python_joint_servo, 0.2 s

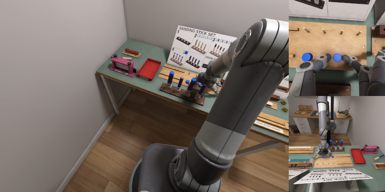R joints 16 29 0 112 -4 15 88, 655 -175 26, 42 -12 -90, -29 -96 0, 34, tips 0 -30 176, 30 122 159, 0 28 178, -30 125 157. Torso joints 712. Base. Camera 12 166 714, 57 8 -82, 13 -99 0
arm.servo_j([0.285, 0.514, 0.000, 1.957, -0.076, 0.256, 1.533])
arm.gripper.move(0.034)
arm.move_thumb(0.000, -0.030, 0.176)
arm.move_index(0.030, 0.122, 0.159)
arm.move_middle(0.000, 0.028, 0.178)
arm.move_ring(-0.030, 0.125, 0.157)
torso.move(0.712)
base.move(0.000, 0.000, 0.000)

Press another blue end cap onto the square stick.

arm.servo_j([0.283, 0.525, -0.001, 1.957, -0.072, 0.242, 1.536])
arm.move_index(0.030, 0.126, 0.155)
arm.move_middle(0.000, 0.027, 0.178)
